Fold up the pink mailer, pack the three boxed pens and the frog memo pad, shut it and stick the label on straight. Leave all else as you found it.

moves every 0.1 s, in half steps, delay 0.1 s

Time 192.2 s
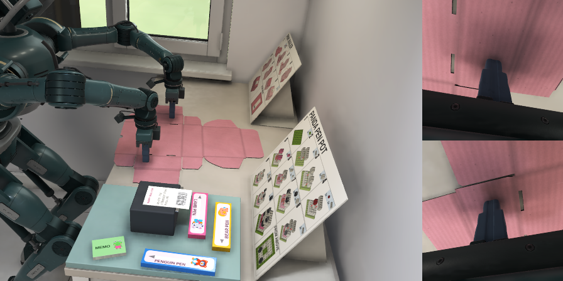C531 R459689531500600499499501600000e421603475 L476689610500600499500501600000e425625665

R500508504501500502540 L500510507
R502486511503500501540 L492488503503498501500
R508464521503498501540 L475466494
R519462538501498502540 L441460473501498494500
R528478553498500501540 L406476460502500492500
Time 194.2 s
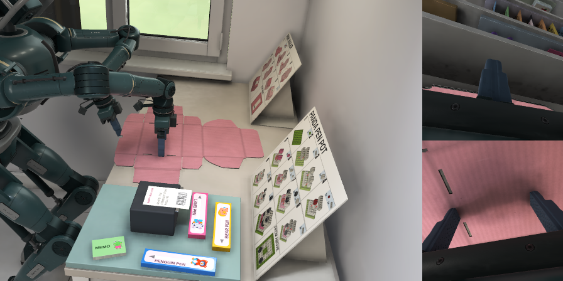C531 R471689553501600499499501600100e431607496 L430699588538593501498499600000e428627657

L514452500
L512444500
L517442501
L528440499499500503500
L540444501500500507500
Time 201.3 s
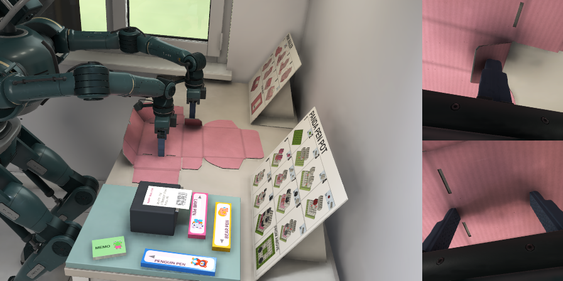C531 R471689553501600499499501600099e431607496 L495681591500600498498502600000e434623636

L503550479503500501500
L502534492
L502508496
L502472492
L501430490
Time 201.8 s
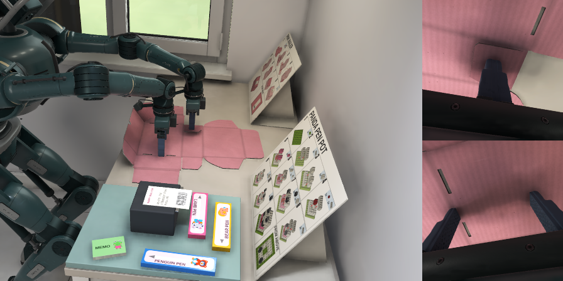C531 R471689553501600499499501600099e431607496 L495687587501600501498499600000e434626630

L497402514
L489406547
L475444581
L460486598
L455508609
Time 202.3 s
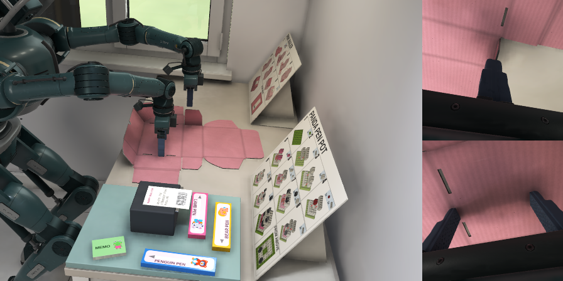C531 R471689553501600499499501600099e431607496 L491668597501600501498499600000e433616640

L455510609
L455510609e452494603
L455514606e446498595
L456530596
L457550586
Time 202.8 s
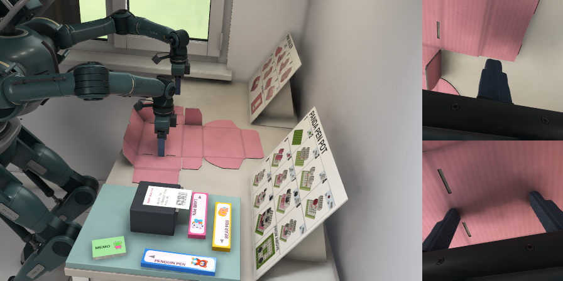C531 R471689553501600499499501600099e431607496 L479670625501600500498500600000e421615669

L459562578
L462564571
L478562544
L493560516
L502550499
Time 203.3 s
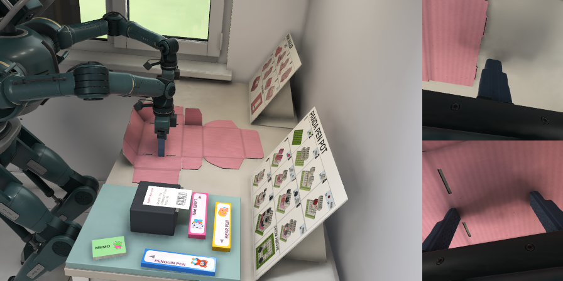C531 R471689553501600499499501600099e431607496 L469685642500600500498500600000e409622685

L503538498
L503520498
hold
hold
L505510485
L505508471
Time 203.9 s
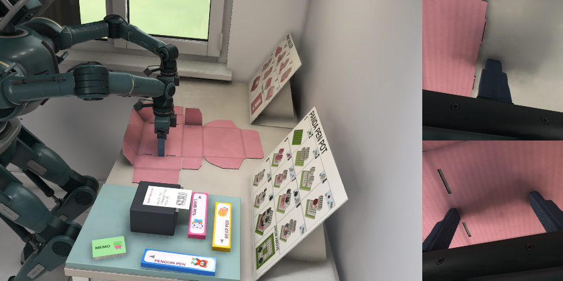C531 R471689553501600499499501600099e431607496 L469690642500600501498499600000e409625685

L504506469
L503504482
L502498492
L504488491496500500500
L503474486484500501500
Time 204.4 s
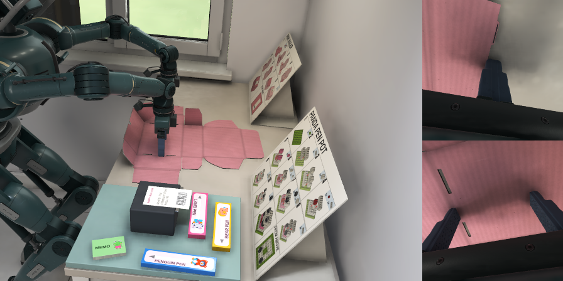C531 R471689553501600499499501600099e431607496 L470690638500600501498499600000e411625683

L503466479467502500500
L503464467452502499500
L503470460448502500500
L504482465462500500500
hold
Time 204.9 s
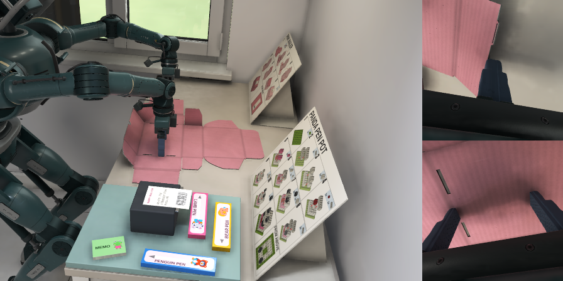C531 R471689553501600499499501600100e431607496 L470681634501596471498529596000e405626688

hold
L503506486
L503508489500502500500
L503516508519502500500e509488492
L503524527540500501500e520476483
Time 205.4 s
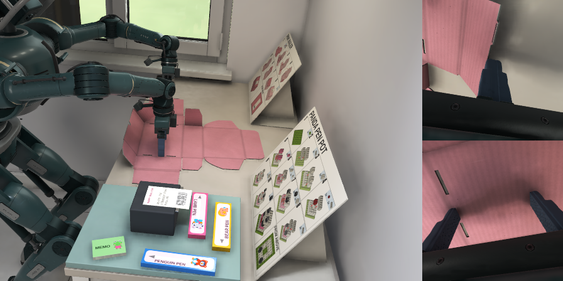C531 R471689553501600499499501600100e431607496 L470681634501595470498530595000e405626689

L502528534548500501500e523482481
L503530531540500501500e521492480
L503534520524500501500
L503536505
L504522488
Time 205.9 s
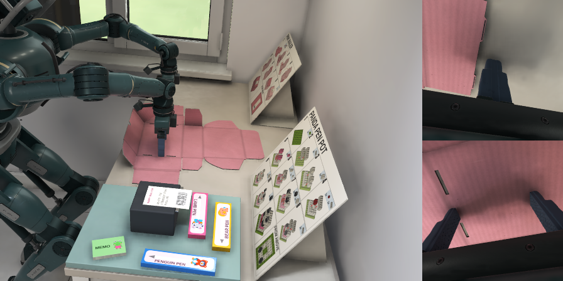C531 R471689553501600499499501600100e430608496 L470688641500600501498499600000e409623684

L502514480
L502506480
L501504487
L503498493
L502488496496500500500
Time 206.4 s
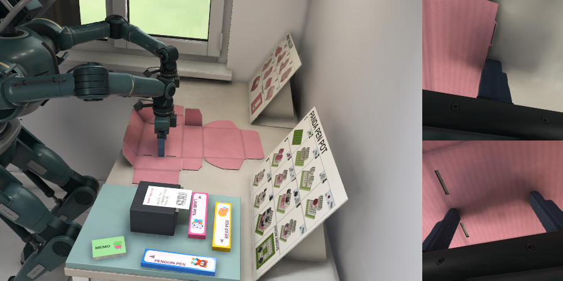C531 R471689553501600499499501600100e430608496 L470690638500600501498499600000e411624683

L503476493484500501500
L501468487469500500500
L503468475455500500500
L503472467450500499500
L502484473464502499500
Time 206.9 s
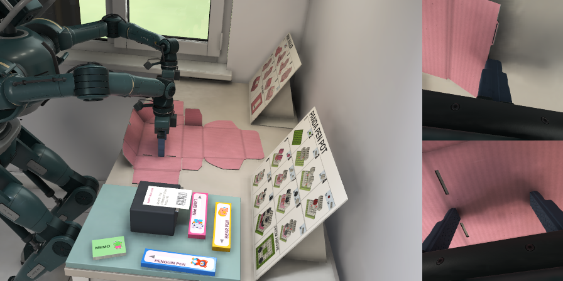C531 R471689553501600499499501600100e430608496 L470683635501597478498522597000e407625686

L503496482484502501500
hold
hold
hold
hold
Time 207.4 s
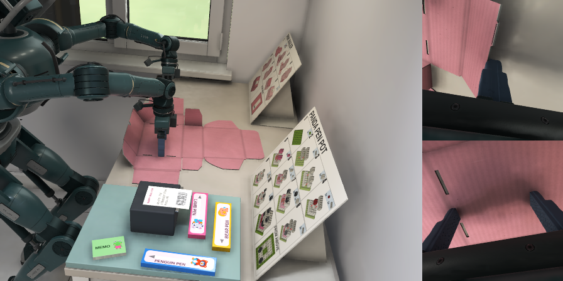C531 R471689553501600499499501600100e430608496 L470681633501594467499533594000e405626688

hold
L504494476488500500500
L505480459481502500500
L505464455481502500500
L503452456488500500500
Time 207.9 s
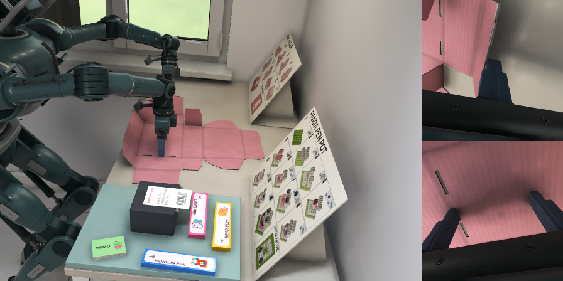C531 R471689553501600499499501600100e430608496 L470677628501591459499541591000e405627688

L503444451e520472483
L503442441503500501500
L503446430514500500500
L504456420524500501500
L503468411536500501500
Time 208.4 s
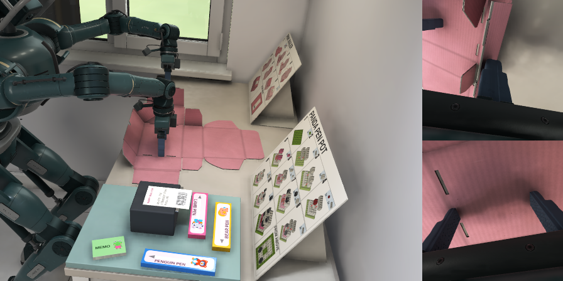C531 R471689553501600499499501600100e431607496 L470663613501592462499538592000e411620683

L502478409543500501500
L504484420540500501500
L505484433532500501540
L507466444524500501540
R498528497 L507454451519500500540
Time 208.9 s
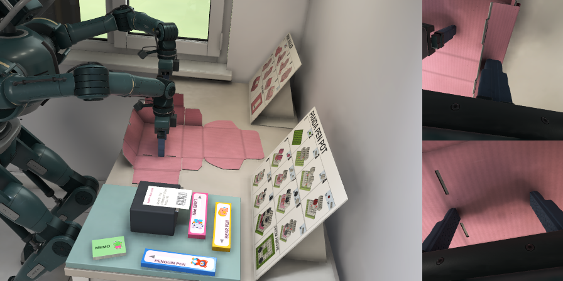C531 R471689553501600499499501600100e431607496 L471656592500600494499506600003e426608658

R499506494497500502500 L506486468512500500540
R500476488 L504540488504500500534
R494438471501500502500e481460469 L503586498e509530506
R487404456506500501460 L500606493500500500500
R472396451504500500460 L501618490503500501500
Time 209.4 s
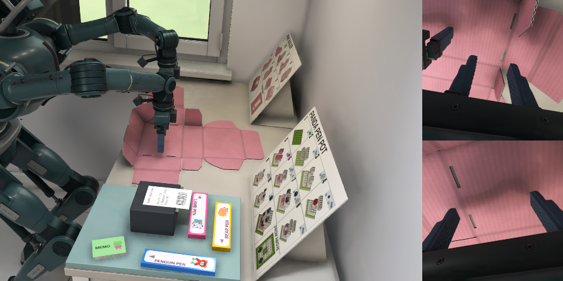C531 R470681549500600499499501600100e429604494 L472662587500600501499499600048e429607648

R454404456502500499460 L500618488506500501500
R425436455501500497460 L500596493504500500500
R403472450500500496460e439466425 L501572497
R393494446499500494460 L500550500
R394502448497500492460 L500538500
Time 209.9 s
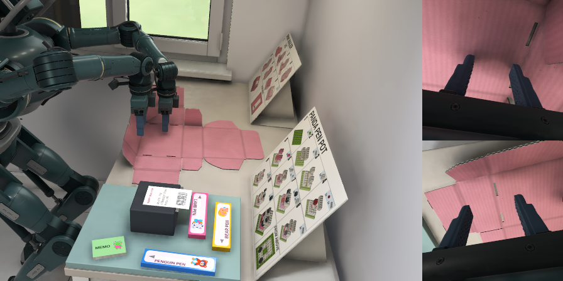C531 R452664536503600501499499600056e416592475 L472687585500600504499496600050e432619645

R405528453497500492460 L498532501
R423558461499500491460e463516452 L498538504
R470580471499502487467 L498540504
R514584482499502479500e510540486
R543576490499502472500e521552492
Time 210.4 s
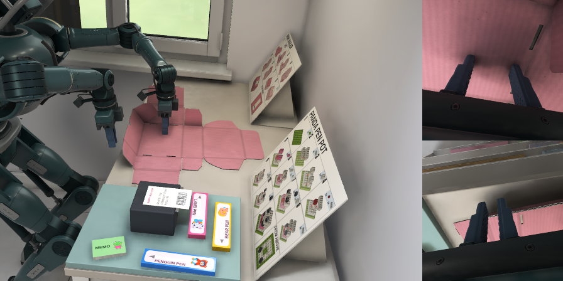C531 R434675527514599501500499600011e404593460 L471689585501600502499498600050e432621646

R555558494500500467500e520556490
R569520497499500472500e514540492
R584486502500500481500
R580468523
R564464550502500499500
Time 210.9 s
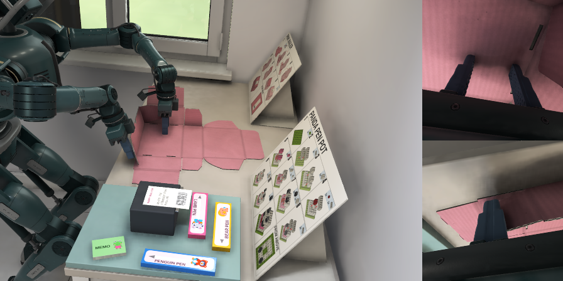C531 R450682526535594501499499600000e409604459 L471689585501600501499499600050e432621647

R540472572501500509500
R519486583502500518500
R493502582501498521500
R476512574501498521500e537498562
R468518551501500516500e524498546
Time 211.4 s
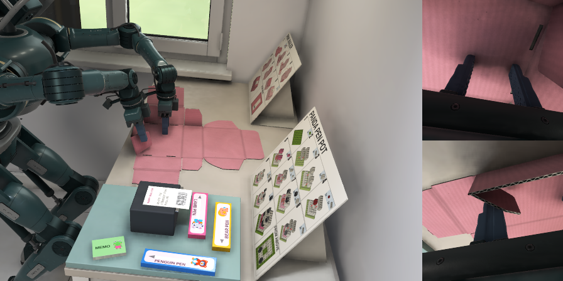C531 R455677545525597501499499600000e420601475 L471689585501600501499499600050e432621647

R471520530500500512500
R482514513500500507500
R496504505501500506500
R513478499500500512500
R530450495501500521500
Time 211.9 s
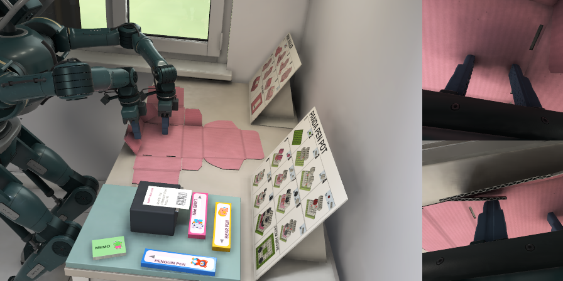C531 R450680551516599501499499600000e424601482 L471689585501600501499499600050e432621647

R546420487502500525500
R560410475500498523500
R575444458501498516500
R586492441
R592520433e505520497
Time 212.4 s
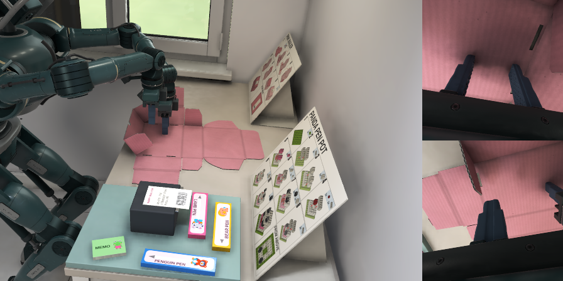C531 R465663544499600501499499600000e423599482 L471689585501600501499499600050e432621647

R594522432
R593522434
R589528435
R572546441500500500500
R553564448
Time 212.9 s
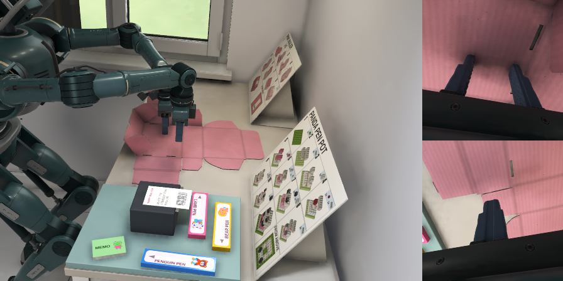C531 R487668527499600501499499600000e426606484 L471689585501600501499499600050e432622647

R540574451
R533574455
R524572473
R512566493
R504552502
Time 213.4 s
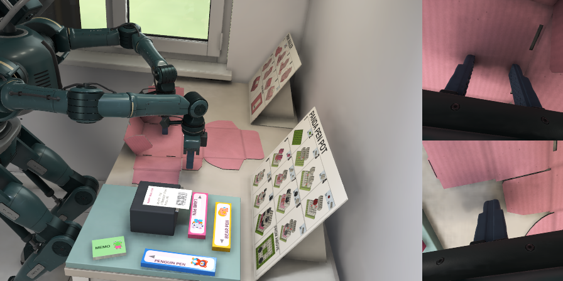C531 R495685517499600501499499600000e429617485 L471689585501600501499499600050e432622647

R502536503
R501520502500502500500
R503514501
hold
hold
R507510515
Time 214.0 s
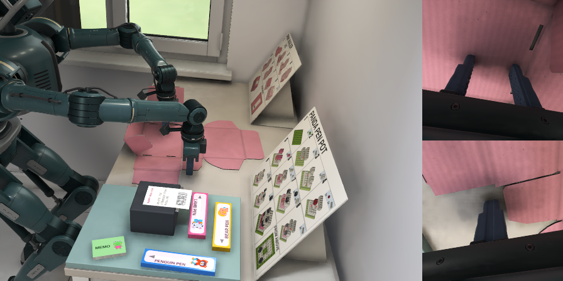C531 R495690517500600500500500600000e429620485 L471689585501600501499499600050e432622647

R510508527
R510508527
R505504516
R506496513
R504486514507498500500
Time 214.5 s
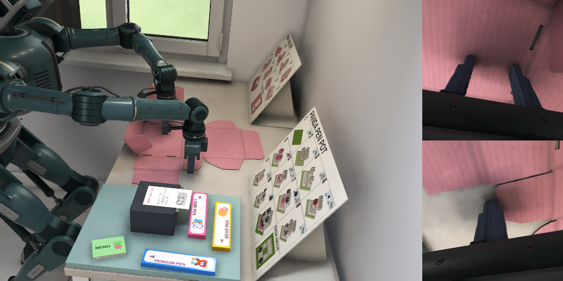C531 R496690519499600499500501600000e430621488 L471689585501600501499499600050e432622647

R504472521519498500500
R504464528531500500500
R503458546533500500500e492490484
R502460560526498500500e498486501
R500470580510498501500
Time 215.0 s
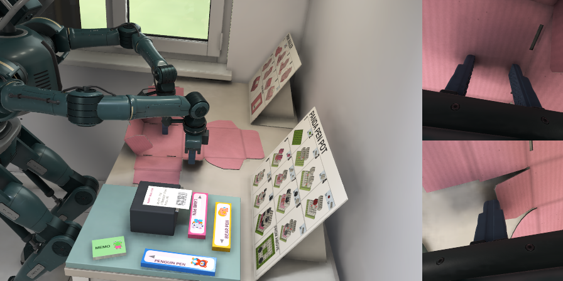C531 R496680523500599516501484599000e429619484 L472689585501600501499499600049e432622647

R501490592494498501500
R501506589482498502500
R502510574478500499500
R501528566481500500500
R501542554484500501500
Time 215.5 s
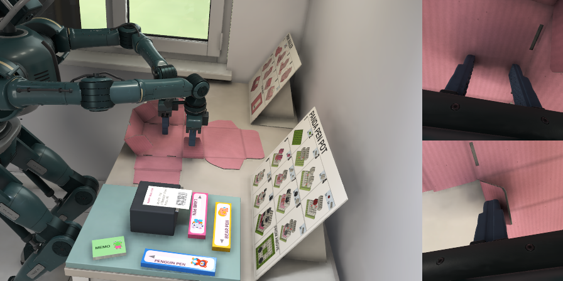C531 R496678543500600506499494600000e433616499 L472689585501600501499499600050e432622647

R502552537
R502550522
R504534510
R504508502500500500540
R504466502501500502540
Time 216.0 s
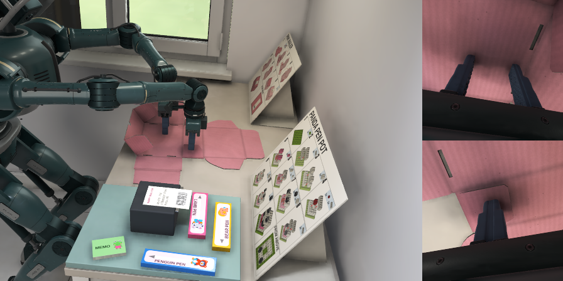C531 R496687550500600501500499600000e435621509 L472689585501600501499499600050e432622647

R503424505501506502540
R504398491498538501540
R504404476499574503540
R507436465501598502540e489454474
R509472461502608499540
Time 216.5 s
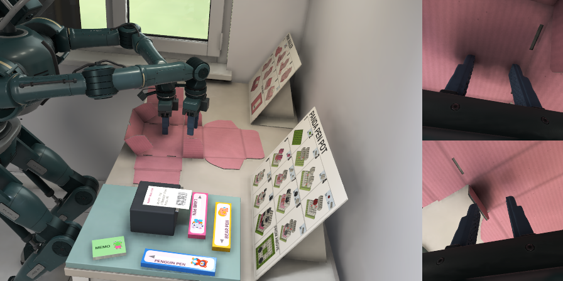C531 R496667548500600501534499594043e433611508 L472689585501600501499499600050e432622647

R512494459501612497540
R509502461501612497540
R501524471502614496540
R489554479503608498536
R488580489503570501500e497512476
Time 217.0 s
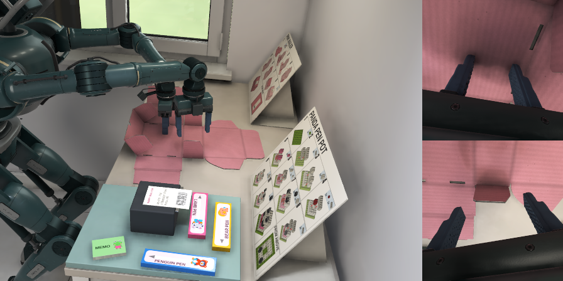C531 R496667539506600501597494521088e431606499 L472689585501600501499499600050e432621647

R491586496500528504500
R487558501
R479518501500500507500
R476484499501498509500
R474470500501498513500
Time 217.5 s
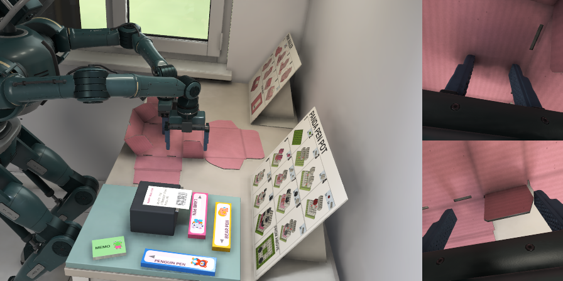C531 R491680538503600500600497500110e431609495 L472689585501600501499499600050e432622647

R465464501500498519500
R458464500499498522500
R448466500499498524500
R442472498500498526500
R441484499500498523500
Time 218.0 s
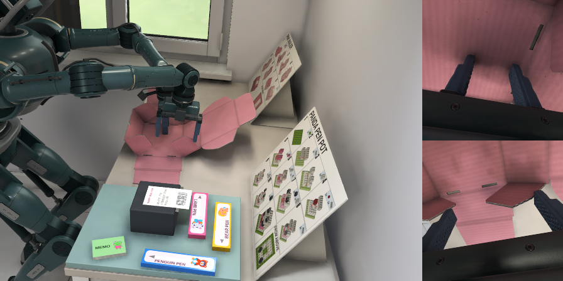C531 R482669538488599500599512500110e429604493 L472689585501600501499499600050e432622647

R441496499501498521500
R441506499499500517500
R442514498e489492474
R452520499499500503500e485486472
R462524500500498496500
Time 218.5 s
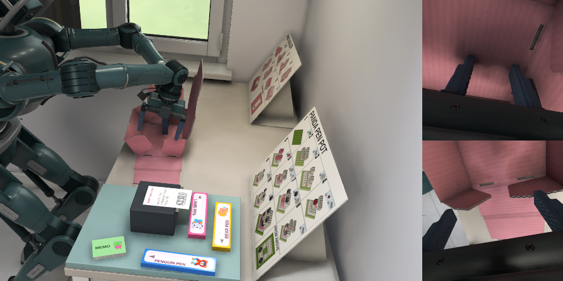C531 R467668538478598501598522500110e426602487 L472689585501600501499499600050e432622647

R476522499500498493500
R487518499500500496487
R499516498
R509514499499500503480
R513514499499498506500
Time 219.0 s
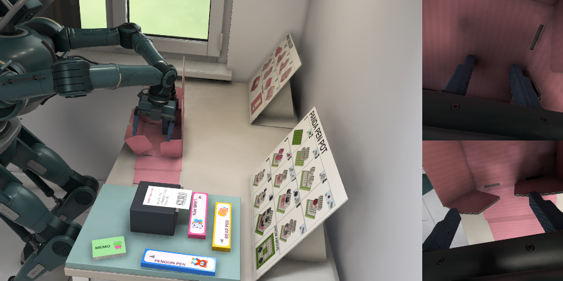C531 R463671538485599501599515500093e423599482 L472689585501600501499499600050e432621647

R514512500500498507484
R519514500
R517514501499500503485
R519516500500500496500
R516518499499500491489
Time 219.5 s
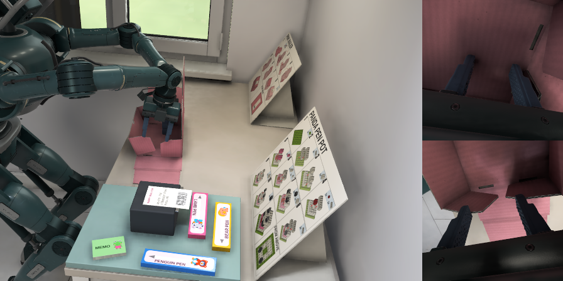C531 R467672538484599501599516500060e425601485 L472689585501600501499499600050e432621647

R518520498499500487500
R515520498499500484494
R515522498499500484500
R511522498501500487500
R509522499500500493500
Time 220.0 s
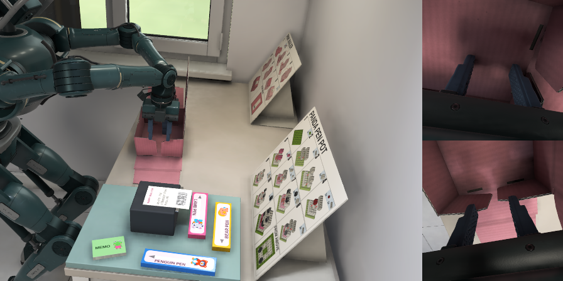C531 R469672538498600501600502500045e424600483 L472689585501600501499499600050e432621647

hold
hold
hold
L495482496504500502500
L493424493499500503460
L497378502498500501460
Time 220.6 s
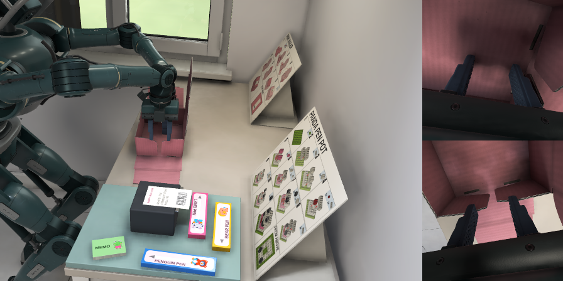C531 R470673538501600501600499500045e423599482 L471688585500600502499498600050e432621647

L497374533498500501460
L495398590487502501460e457456593
L495426640471502499500e430484645
L497462650464500499500
L498492633465500501500
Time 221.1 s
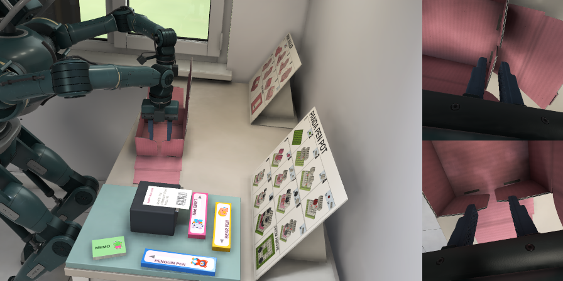C531 R470672538501600502600499500045e423599482 L469660600501600490499510600014e423610664

L502508619466500502500
L503518611465500501500
L503554573453500501500
L503590527443500500500
L508588479451500500500e477558517
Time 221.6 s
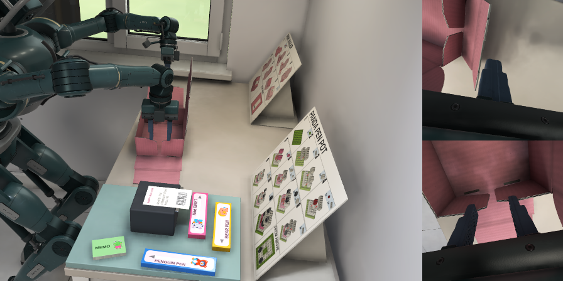C531 R470672538501600502600499500045e423599482 L469663629501590456499544590000e403622689

L512558448465500501512e502538496
L509522443481500500500e514518489
L504500457493500500528e515500490
L503478460500500500500e515488490
L502474454503500501523
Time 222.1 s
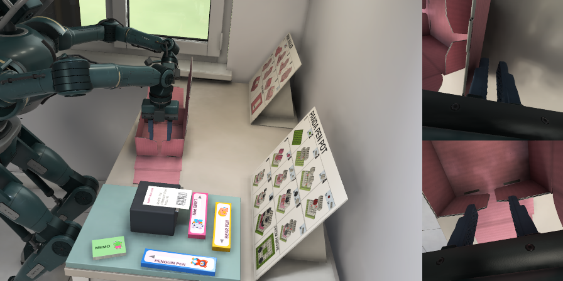C531 R470672538501600501600499500045e423599482 L470675620501574433499567574017e402630690

L502476440
L501484431500500500510
L503494430501500502500
L503502437503500501500
L503508448507500500500
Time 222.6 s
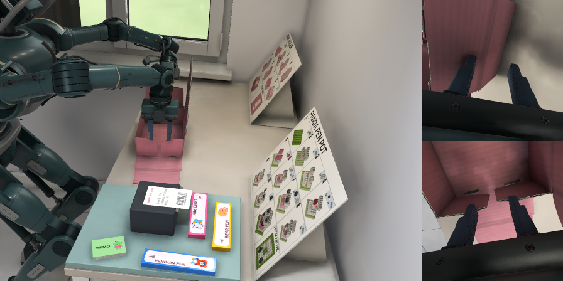C531 R470672538501600501600499500045e423599482 L470669605501575434499566575045e409628685

L502508458510500501500
L502504466513500501500
L501502468517502501500
L503510475526502500500
L502518480536500501500
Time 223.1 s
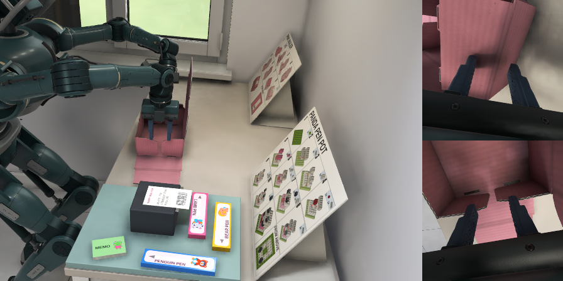C531 R470672538501600501600499500045e423599482 L470670595501581442499558581045e415625678

L501522490539500502500e531462455
L503524498539500499500
L507528503540496489500
L511530503540492477500
L512530504537492472500
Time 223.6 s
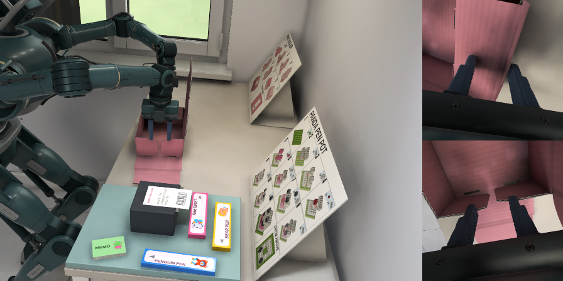C531 R470672538501600502600499500045e423599482 L470674593504596471500529596045e423617667

L512532504535494469500
L513536506529498470500
L511536507521498470500
L511536507514498470500
L510532505507500470490
